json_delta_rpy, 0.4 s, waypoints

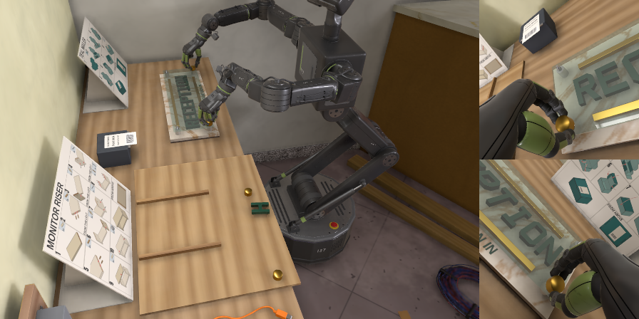R 517 -413 63, 0 0 -100, 97 25 0, 18, tips 10 30 124, 23 62 125, 7 64 125, -10 42 57, -22 42 51. L 513 59 63, 0 0 -100, -97 -25 0, 17, tips 20 -30 124, 23 -63 125, 6 -60 125, -10 -41 57, -22 -41 51. Base. Camera 690 1367 984, -17 -74 -65, -98 22 1

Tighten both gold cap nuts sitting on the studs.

{"right": {"position": {"x": 1.1, "y": -1.0, "z": -0.8}, "rotation": {"roll": 0.1, "pitch": 0.0, "yaw": -11.2}, "grip": 0.03, "thumb": {"thumb_x": 12.0, "thumb_y": 25.0, "thumb_z": -9.0}, "index": {"index_x": -1.2, "index_y": -7.5, "index_z": -2.7}, "middle": {"middle_x": -1.4, "middle_y": -13.9, "middle_z": -6.0}, "ring": {"ring_x": -1.0, "ring_y": 1.1, "ring_z": -1.1}, "little": {"little_x": 0.6, "little_y": -0.5, "little_z": 0.5}}, "left": {"position": {"x": -0.4, "y": -1.4, "z": 0.0}, "rotation": {"roll": -0.3, "pitch": 0.0, "yaw": -11.3}, "grip": 0.02, "thumb": {"thumb_x": -8.9, "thumb_y": -24.7, "thumb_z": -9.0}, "index": {"index_x": -1.3, "index_y": 12.8, "index_z": -4.2}, "middle": {"middle_x": 0.1, "middle_y": 9.1, "middle_z": -4.3}, "ring": {"ring_x": -0.8, "ring_y": -1.7, "ring_z": -1.2}, "little": {"little_x": 0.2, "little_y": -0.3, "little_z": -0.1}}, "base": {"forward": 0.1, "left": -0.1, "turn_left": 0.0}}
